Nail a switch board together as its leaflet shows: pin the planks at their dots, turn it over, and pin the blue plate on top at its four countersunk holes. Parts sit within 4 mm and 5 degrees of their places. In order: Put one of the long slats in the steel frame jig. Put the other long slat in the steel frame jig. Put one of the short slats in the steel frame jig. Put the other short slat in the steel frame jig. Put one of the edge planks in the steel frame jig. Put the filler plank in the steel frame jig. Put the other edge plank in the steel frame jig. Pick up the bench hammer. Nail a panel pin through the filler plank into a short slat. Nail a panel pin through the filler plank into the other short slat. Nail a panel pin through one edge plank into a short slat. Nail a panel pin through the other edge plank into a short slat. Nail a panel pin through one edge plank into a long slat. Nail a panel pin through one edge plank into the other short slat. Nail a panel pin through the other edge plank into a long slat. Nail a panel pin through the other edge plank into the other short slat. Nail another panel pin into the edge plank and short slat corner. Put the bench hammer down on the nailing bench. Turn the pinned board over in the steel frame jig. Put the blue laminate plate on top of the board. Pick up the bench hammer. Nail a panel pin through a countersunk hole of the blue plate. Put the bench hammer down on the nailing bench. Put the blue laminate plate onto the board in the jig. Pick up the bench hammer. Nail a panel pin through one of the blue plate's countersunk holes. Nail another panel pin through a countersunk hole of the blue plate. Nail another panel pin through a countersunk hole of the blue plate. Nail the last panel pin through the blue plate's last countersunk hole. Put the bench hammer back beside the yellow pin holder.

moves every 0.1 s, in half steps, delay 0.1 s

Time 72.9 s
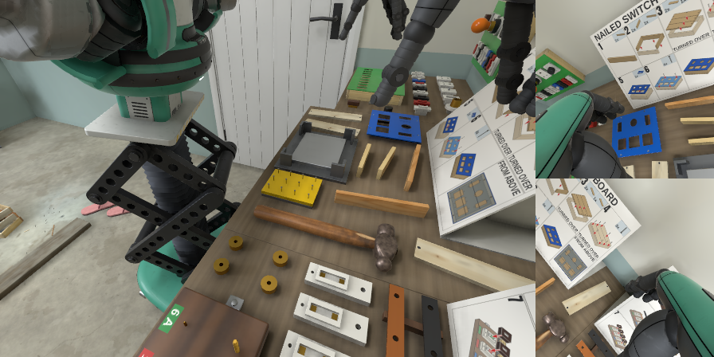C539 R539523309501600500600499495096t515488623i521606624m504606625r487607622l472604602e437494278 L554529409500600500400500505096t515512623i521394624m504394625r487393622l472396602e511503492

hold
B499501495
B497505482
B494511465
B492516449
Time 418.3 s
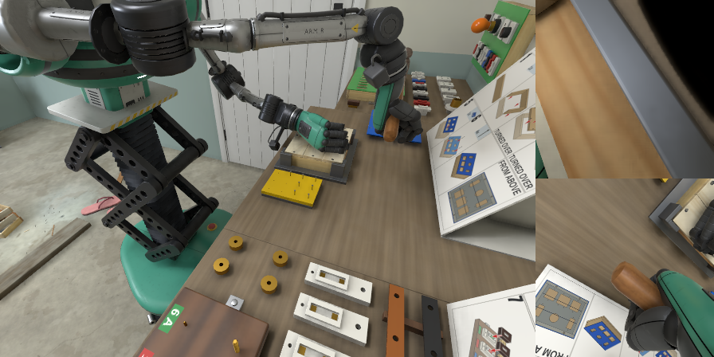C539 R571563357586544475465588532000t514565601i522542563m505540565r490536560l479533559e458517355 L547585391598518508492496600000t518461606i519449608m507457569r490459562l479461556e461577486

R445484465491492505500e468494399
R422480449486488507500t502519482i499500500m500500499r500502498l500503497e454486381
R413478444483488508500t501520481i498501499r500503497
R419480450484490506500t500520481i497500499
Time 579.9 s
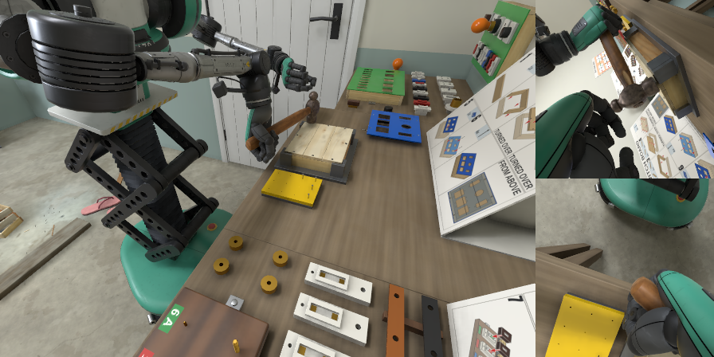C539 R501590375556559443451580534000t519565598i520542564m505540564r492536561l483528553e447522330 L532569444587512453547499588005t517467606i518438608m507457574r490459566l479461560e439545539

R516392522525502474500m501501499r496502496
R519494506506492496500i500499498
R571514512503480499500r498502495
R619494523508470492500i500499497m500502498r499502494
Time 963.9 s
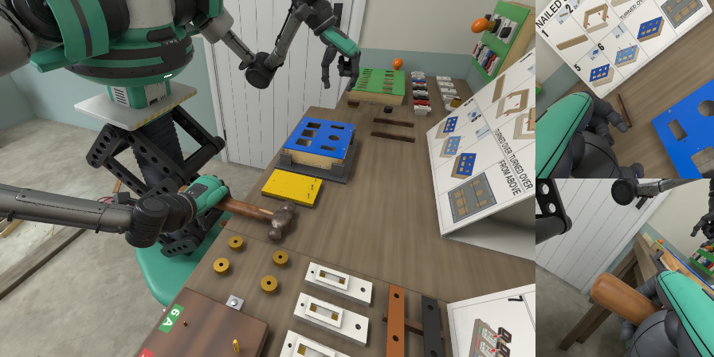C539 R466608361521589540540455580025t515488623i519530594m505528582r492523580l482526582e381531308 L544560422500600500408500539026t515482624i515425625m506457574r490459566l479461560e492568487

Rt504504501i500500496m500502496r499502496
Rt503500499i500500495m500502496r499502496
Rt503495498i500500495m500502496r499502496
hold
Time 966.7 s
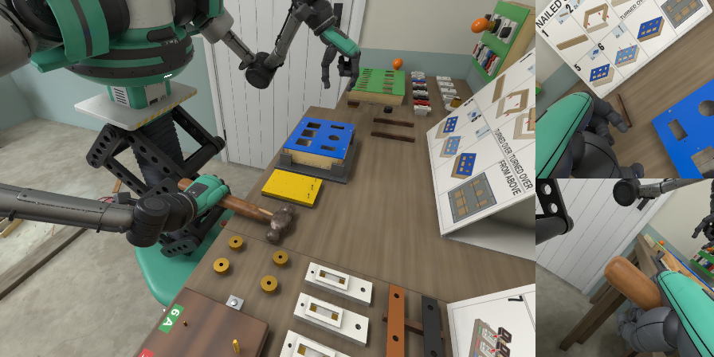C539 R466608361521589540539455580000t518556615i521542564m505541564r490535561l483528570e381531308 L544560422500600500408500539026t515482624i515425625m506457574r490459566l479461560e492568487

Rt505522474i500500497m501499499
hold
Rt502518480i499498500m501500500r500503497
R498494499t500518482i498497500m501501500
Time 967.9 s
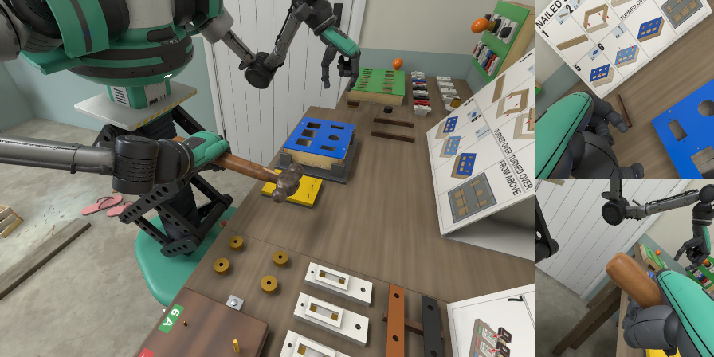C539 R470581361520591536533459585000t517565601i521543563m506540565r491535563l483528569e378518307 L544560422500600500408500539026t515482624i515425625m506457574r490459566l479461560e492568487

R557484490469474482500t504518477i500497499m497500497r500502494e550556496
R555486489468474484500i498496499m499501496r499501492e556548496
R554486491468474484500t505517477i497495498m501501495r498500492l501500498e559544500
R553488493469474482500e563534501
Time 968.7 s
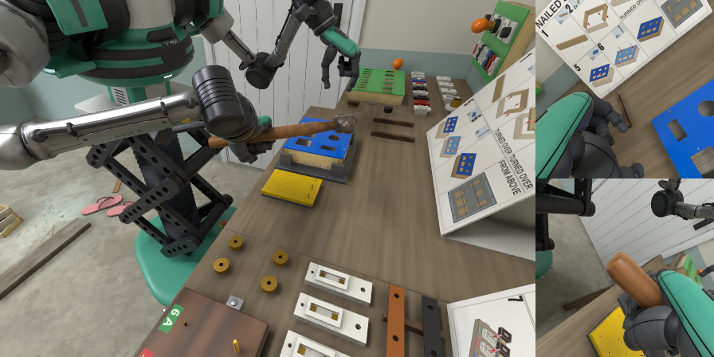C539 R492576356528596507494494600000t517565598i520542563m504539564r490534563l482528566e402536307 L544561422500600500408500539026t515482624i515425625m506457574r490459566l479461560e492568487

R552486492469474480500
R552486492471474481500
R552488492471474481500i500500501m501501500r500503497
R552488492470476483500t504518476m502502500
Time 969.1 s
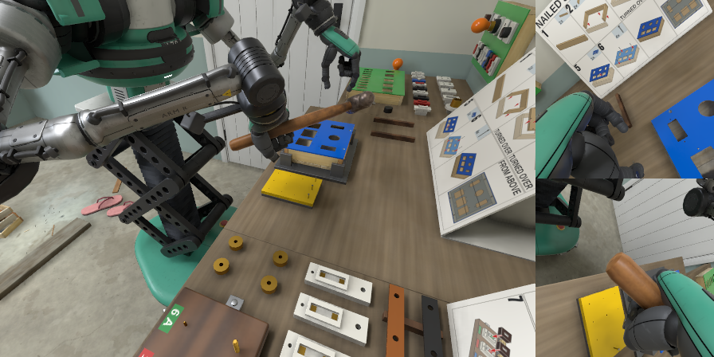C539 R503575353537593493476516596000t517565598i520541563m504539564r490534563l482528566e415538309 L544560422500600500408500539026t515482624i515425625m506457574r490459566l479461560e492568487

R550488491472476484500t504517476m503503500
R550486489472474484500t504517475m503504499r499502494
R550488489473474482500i499498501m502504498r499501493
R550488491473474482500t504516475r498500492
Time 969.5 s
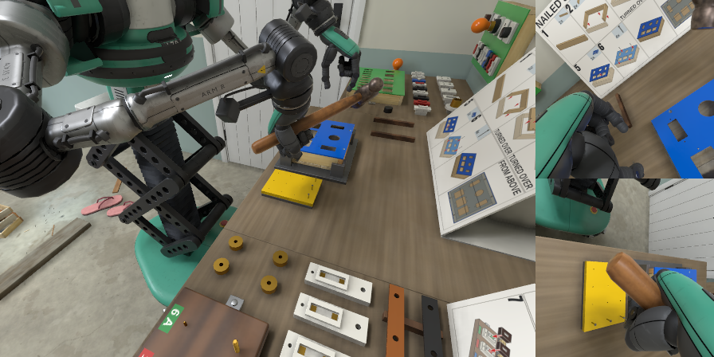C539 R514573350546587482462538584000t517566597i521542563m507541564r491535564l482529567e427537312 L544561422500600500408500539026t515482624i515425625m506457574r490459566l479461560e492568487

R550490491473474482500
R550488489472474484500
R550488489474474484500
R550488489474474484500e528482510
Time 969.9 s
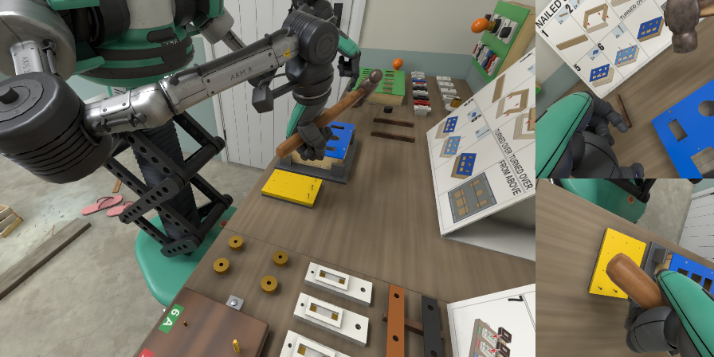C539 R525571348558577475452558566000t517566597i520542562m506541564r490534562l482529566e436535316 L544561422500600500408500539026t515482624i515425625m506457574r490459566l479461560e492568487

R549490489477474483500e524484510
R549490489477474483500e521486511
R550488489477476483500e521488511
R550490491476476485500
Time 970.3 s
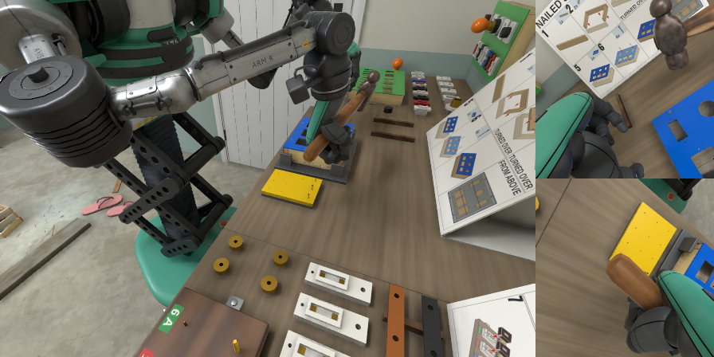C539 R536569345569566472448573544000t517566597i520542562m506541564r490534562l481529566e442531319 L544560422500600500408500539026t515482624i515425625m506457574r490459566l479461560e492568487

R546492490478476486500
R542490490480478487500
R532492492487482490500
R521492496492488492500
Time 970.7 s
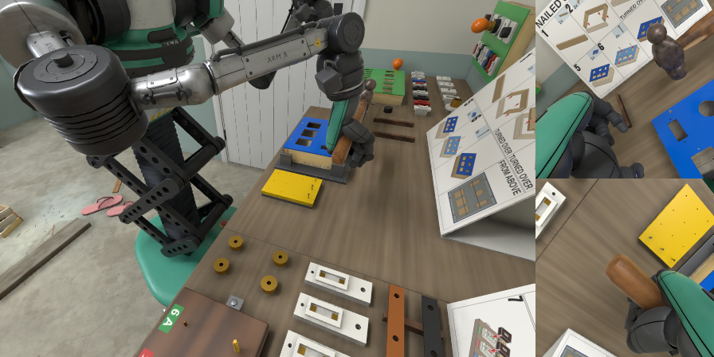C539 R546568343579555472449584520000t517566597i520542562m506541564r490534562l481529566e447529322 L544561422500600500408500539026t515482624i515425625m506457574r490459566l479461560e492568487

R510496498t504516475i500500501m499499500r501503497
R502496501503498497500m498498500
R498496499507500499500t505516474i501500502m497497500r501503497
R497496501509500500500m498498499r501502496
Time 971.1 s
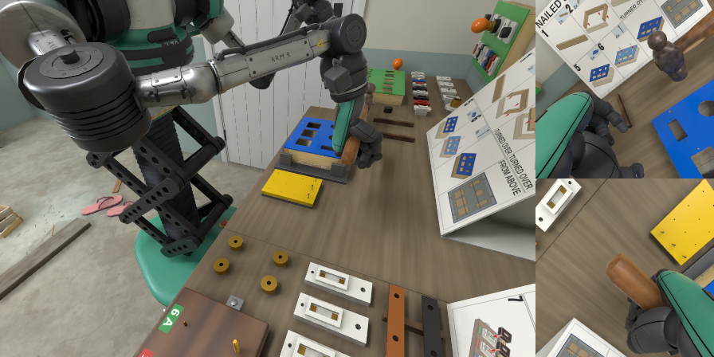C539 R548567343581552473450585515000t516566597i520542562m504540564r491535563l482529567e448529322 L544561422500600500408500539026t515482624i515425625m506457574r490459566l479461560e492568487

Ri501499502m500498498r500502494
R497498501509500500500t505516474m503499498r499501493
hold
hold
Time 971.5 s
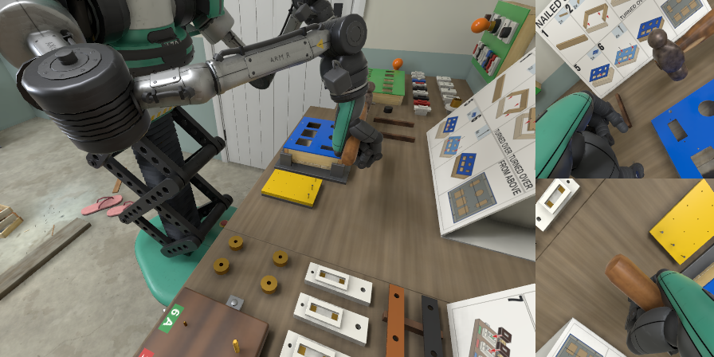C539 R548567342581552474450585516000t516565597i521541563m504539564r491535562l482529567e448529322 L544561422500600500408500539026t515482624i515425625m506457574r490459566l479461560e492568487

Lt500501500i500498500
Lt500507501i499491501
Lt500518501i499480501
Lt500525500i500476499
Lt501523498i501480497
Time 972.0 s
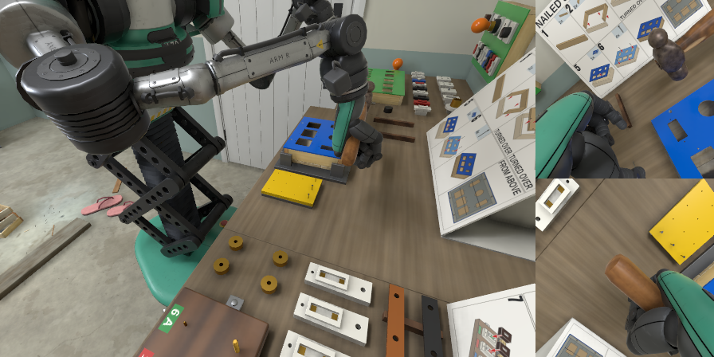C539 R548567342581552475450585516000t516565597i521541563m505539564r491535562l482529567e447529322 L544561422500600500408500539039t515489625i514414627m506457574r490459566l479461560e492568487

hold
hold
Lt500502499
hold
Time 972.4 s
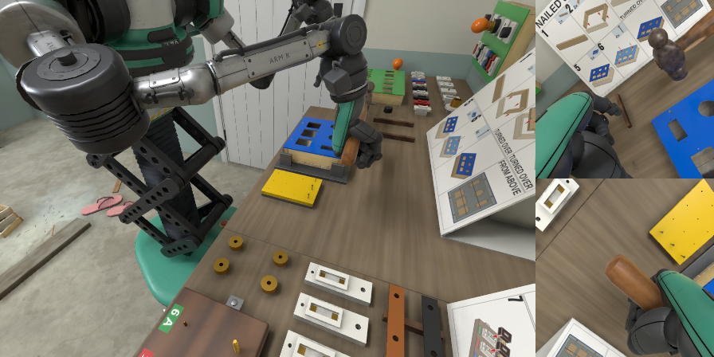C539 R548567342581552475450585516000t516565597i521541563m505539564r491535562l482529567e447529322 L544561422500600500408500539071t516512623i515395624m506457574r490459566l479461560e492568487

Lt500495501i500505501
L497498501502506495500t500489502i500512502
L497498501503512488500t500485501i500516498
R497496501507500499500 L497498501506518481500t500486496i500513494
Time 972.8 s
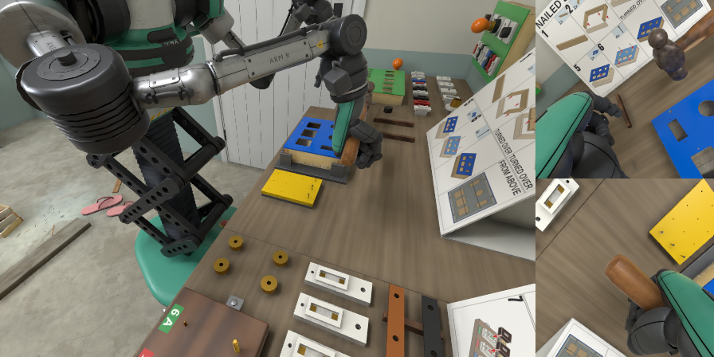C539 R548567342581552475450585516000t516565597i521541563m505539564r491535562l482529567e447529322 L544560422501600501409500540064t516507624i515401625m506457574r490459566l479461560e492568488

L496498500509522475500t499489491i500511487
L496498500509526474500t500489484i501511485
L497496503510526472500t500491486i501511489
L497498503510526472500t501489491i501510495
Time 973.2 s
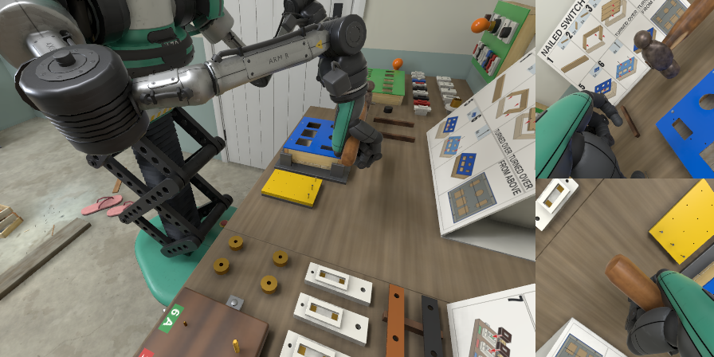C539 R548567342582552475451585517000t516565597i521541563m505539564r491535562l482529567e447529322 L544560422517598505417511554036t516489616i516420613m506457574r490459566l479461560e490568494

R498496504 L497498503508528471500t501489496i501509499
L497500503508528473500t501490499i501512500
R497496503 L497498503509526474500t501491499i501511500
R497496501505498498500 L497498503509526474500t501494500i501505500
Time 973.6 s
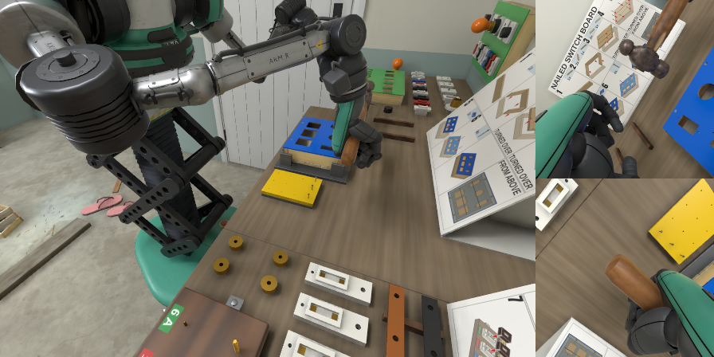C539 R548567343581552475451585517000t516565597i521541563m505539564r491535562l482529567e447529322 L545560423537593506432522570017t517476606i517433608m506457574r490459566l479461560e487568503

L498498504508526471500t501496500i501504500
R497496501 L498500505508526471500t500494500i500502500
L498500505509526474500t499503499i500504499m500500499r500500499l500500499
L497500503509528474500t500504500i500501500m499500500l501500500
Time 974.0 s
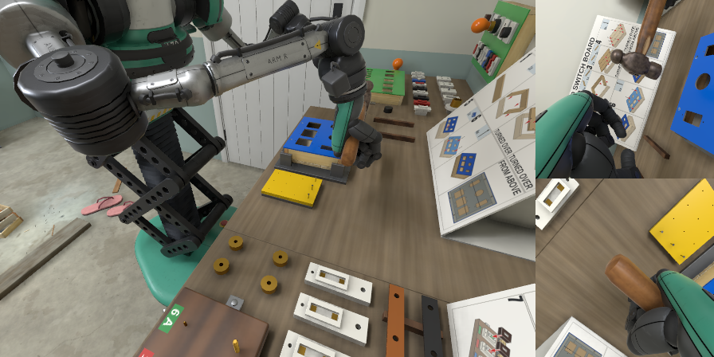C539 R548567343582552475451586516000t516565597i521541563m505539563r491535562l482529567e447529322 L545559423555583504451529582006t518469607i518440608m506457574r490459566l479461560e483565512

L498500504509528474500t500498500
R497498501507500499500 L498500505510526472500t500497500
L498498505508526471500t500496500
R497496503 L498500504508526473500t500499499i500502499m501500500
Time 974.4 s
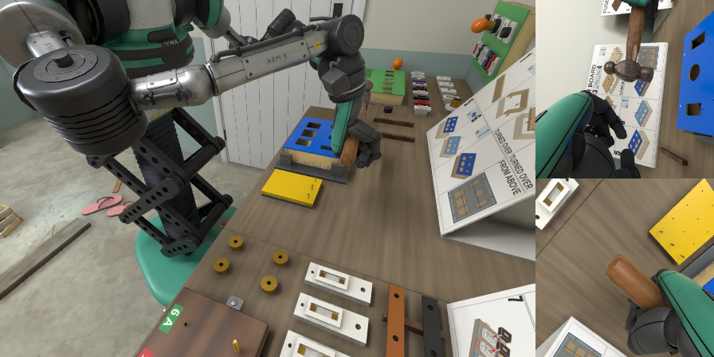C539 R548567343582551476451586516000t516565597i521541563m505539564r491535562l482529567e447529321 L546559424570571497473530592005t517468606i518441608m506457574r490459566l479461559e480560522

R497494501505500498500 L500500504509526474500t500501500i500499500
R497496501 L501500507510526472500t500500501
L499500506510528472500t500498500i500499500
L500500504509528474500t500498500
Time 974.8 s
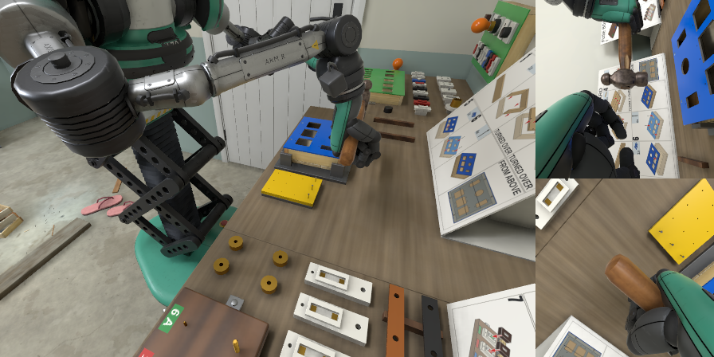C539 R548567343583551475452586516000t516565597i521541563m505539563r491535562l482529567e446530321 L546559424581557488496527596004t517468606i518440608m507457574r490459566l479461559e477552531

L500500504509526474500
R497496503 L499500506509526474500
L499500506508528471500
L502500505508528471500
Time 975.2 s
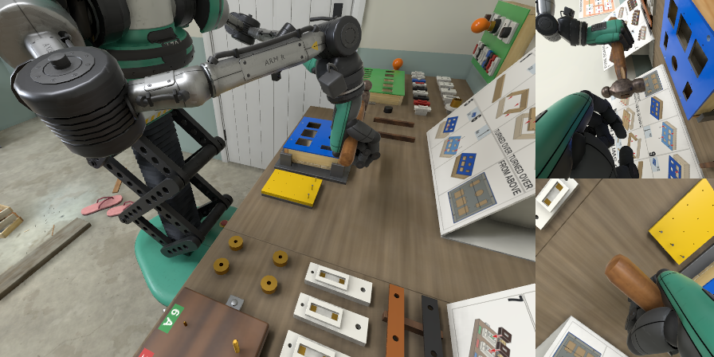C539 R548567343583551476452586516000t516565597i521541563m505539563r491535562l482529567e446530321 L546558425587542475519518596003t517466606i518440608m507457574r490459566l479461559e476542537

L502502505509526474500
R499496502505498498500 L498502495509524474500
L492506479509520474500
L480512450507510479500
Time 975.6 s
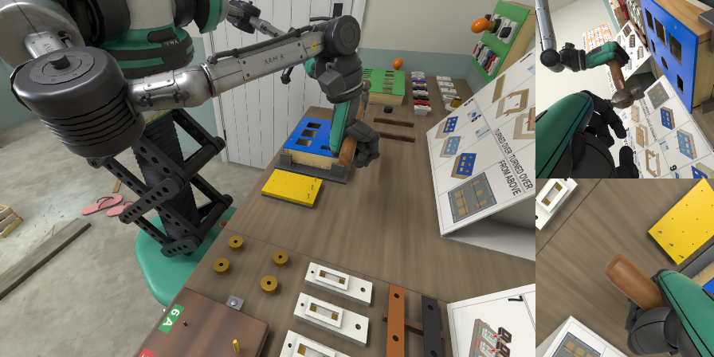C539 R547567343583550476452587516000t516565597i521541563m505539563r491535562l482529567e446530321 L547558425588527461539507592002t517466606i518440608m507457574r490459566l479461559e478533540

R497496501 L468518418503496488500
L458522396501486494500
L453522392499484497500
R497496501507500499500 L453520392499482497500
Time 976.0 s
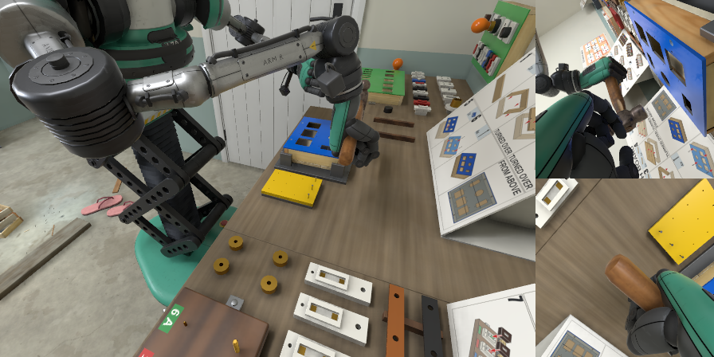C539 R547567344583550476453587516000t516565597i521541563m505539563r491535562l482529567e446530321 L542561410590519461540499592002t517466606i518440608m507457574r490459566l479461560e480550530

L453522392499482497500
L453522392499482497500
L455524393498482499500
L455524393498482499500
